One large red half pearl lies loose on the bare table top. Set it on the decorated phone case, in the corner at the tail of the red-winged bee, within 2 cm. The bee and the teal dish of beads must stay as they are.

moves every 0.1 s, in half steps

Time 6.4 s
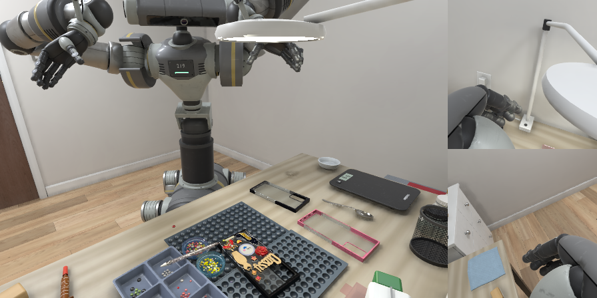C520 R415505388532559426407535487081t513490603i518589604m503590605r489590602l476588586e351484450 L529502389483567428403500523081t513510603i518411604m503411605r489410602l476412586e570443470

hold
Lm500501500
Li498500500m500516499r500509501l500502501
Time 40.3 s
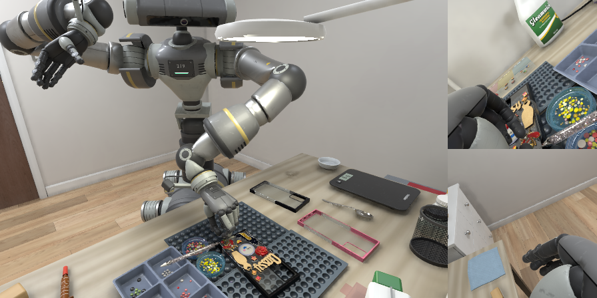C520 R415505388532559426407535487081t513490603i518589604m503590605r489590602l476588586e351485450 L501593362516596477437528573001t515471591i515450592m505464562r491466555l482466549e542515412

L487438538490500490500l501501500
L480440553492498489500
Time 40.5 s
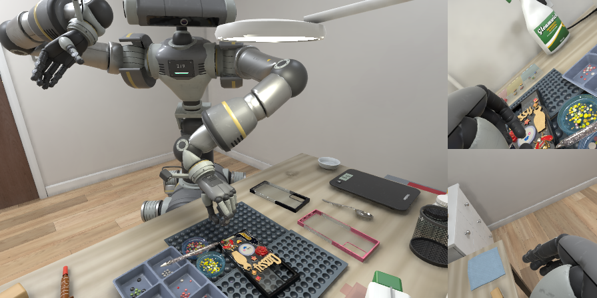C520 R415505388532559426407535487081t513490603i518589604m503590605r489590602l476588586e351485450 L499586366519595474439532572001t515471591i515450592m505464562r491466555l482467549e543512411

L474450565492498489500l501501501e476474490
L471462570492500489500e456466484
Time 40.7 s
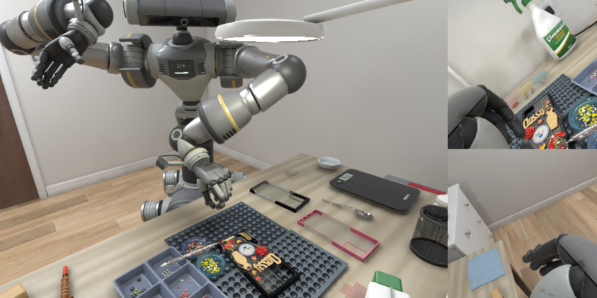C520 R415505388532559426407535487081t513490603i518589604m503590605r489590602l476588586e351485450 L497580372523593471439537570001t515471591i515450592m505464562r491466555l482467550e541510410

L471470573492500489500e444462482
L474478565492498491500e442472487
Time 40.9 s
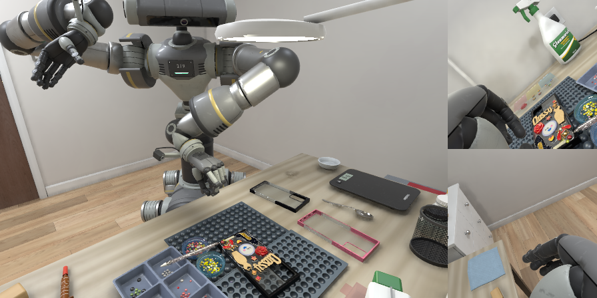C520 R415505388532559426407535487081t513490603i518589604m503590605r489590602l476588586e351485450 L494577380526591468441542569001t515471591i515450592m505464562r491466555l482467550e535505408

L481486552493498493500e453488489
L487492535496498493500e465492492
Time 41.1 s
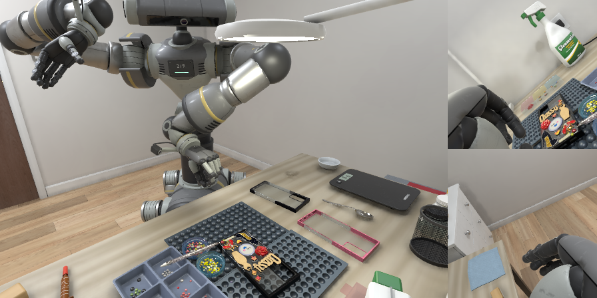C520 R415505388532559426407535487081t513490603i518589604m503590605r489590602l476588586e351485450 L492575386529589465442545568001t515471591i515450592m505464562r491466556l482468550e530504407

L493498521e473490495
L496498510e484490498
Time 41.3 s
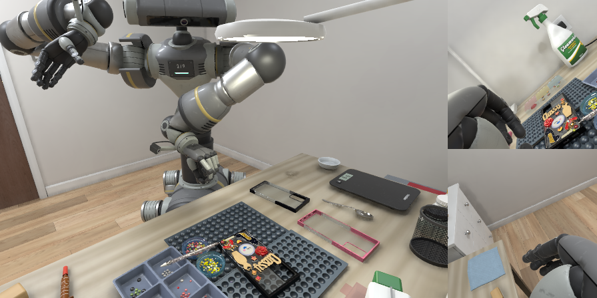C520 R415505387532559426407535487081t513490603i518589604m503590605r489590602l476588586e351485450 L491575388531588464442547567001t515471591i515450592m505464562r491466556l482468550e527503407

hold
L500500500500500500500
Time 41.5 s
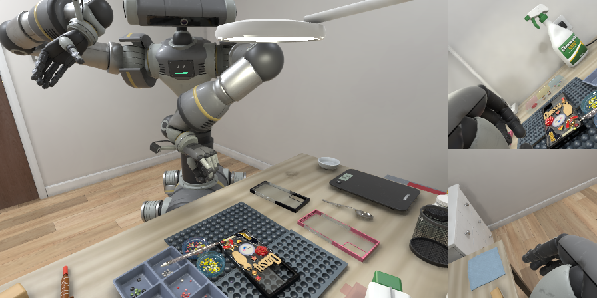C520 R415504388532559426407535487081t513490603i518589604m503590605r489590602l476588586e351485450 L491574389531588464442547567001t515471591i515450592m505464562r491466556l482468550e526502407

hold
hold
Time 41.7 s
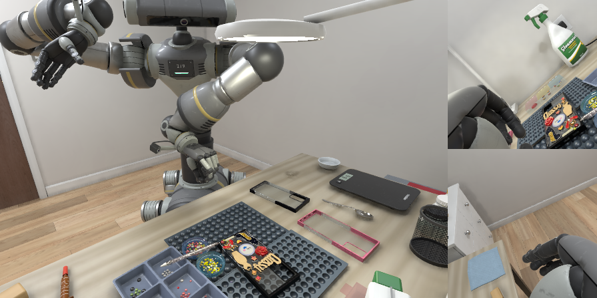C520 R415505387532559426407535487081t513490603i518589604m503590605r489590602l476588586e351485450 L491575389531588464442547567001t515471591i515450592m505464562r491466556l482468550e526502407

hold
hold
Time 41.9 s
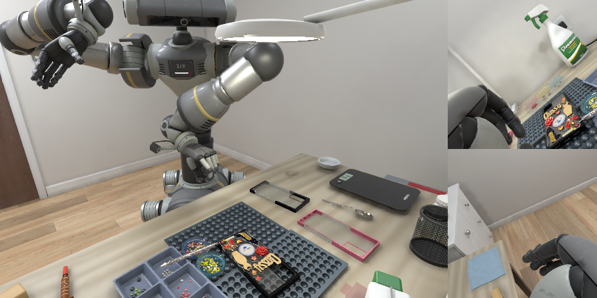C520 R415505388532559426407535487081t513490603i518589604m503590605r489590602l476588586e351485450 L491574389531588464442547567001t515471591i515450592m505464562r491466556l482468550e526502407

hold
hold
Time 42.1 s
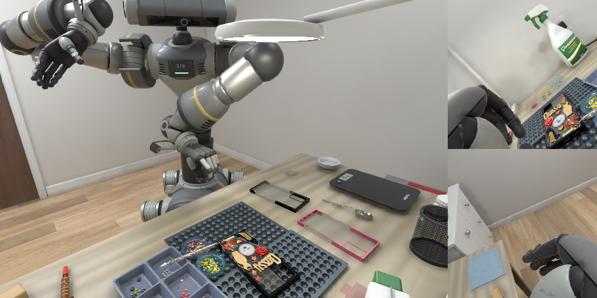C520 R415505388532559426407535487081t513490603i518589604m503590605r489590602l476588586e351485450 L491574389531588464442547567001t515471591i515450592m505464562r491466556l482468550e526502407

hold
hold
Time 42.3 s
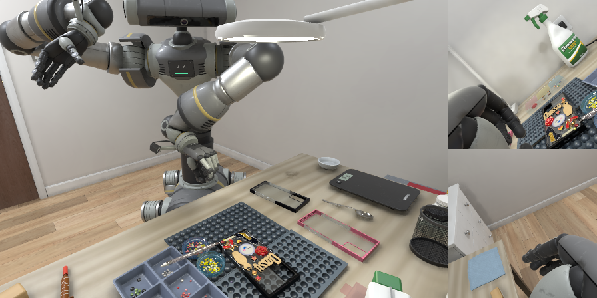C520 R415505388532559426407535487081t513490603i518589604m503590605r489590602l476588586e351485450 L491574389531588464442547567001t515471591i515450592m505464562r491466556l482468550e526502407

done
